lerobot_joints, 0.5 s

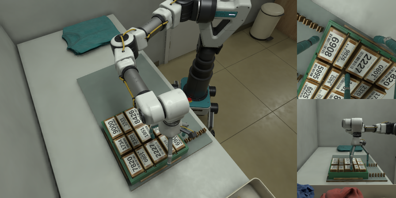R joints 97 41 -79 69 -94 99 -97, 671 -234 98, 0 1 -100, 57 -82 -1, 136, tips 0 -78 200, 68 40 200, -55 35 203. Torso joints 245. Base. Camera 998 -276 875, -57 -6 -82, -8 100 -1
{"j1.pos": 97.0, "j2.pos": 40.9, "j3.pos": -78.7, "j4.pos": 69.4, "j5.pos": -94.3, "j6.pos": 99.4, "j7.pos": -96.6, "grip.pos": 78, "thumb_x.pos": 0.0, "thumb_y.pos": -78.5, "thumb_z.pos": 199.9, "index_x.pos": 68.2, "index_y.pos": 39.6, "index_z.pos": 199.9, "middle_x.pos": -55.2, "middle_y.pos": 34.9, "middle_z.pos": 202.7, "t1.pos": 245.2, "forward.pos": 0.0, "left.pos": 0.0, "turn_left.pos": 0.0}

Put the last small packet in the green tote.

{"j1.pos": 100.1, "j2.pos": 40.8, "j3.pos": -77.3, "j4.pos": 74.1, "j5.pos": -92.1, "j6.pos": 104.0, "j7.pos": -90.9, "grip.pos": 97, "thumb_x.pos": 0.0, "thumb_y.pos": -78.8, "thumb_z.pos": 199.8, "index_x.pos": 68.1, "index_y.pos": 39.7, "index_z.pos": 199.8, "middle_x.pos": -102.3, "middle_y.pos": 55.4, "middle_z.pos": 187.9, "t1.pos": 245.1, "forward.pos": -0.2, "left.pos": -0.5, "turn_left.pos": -0.1}
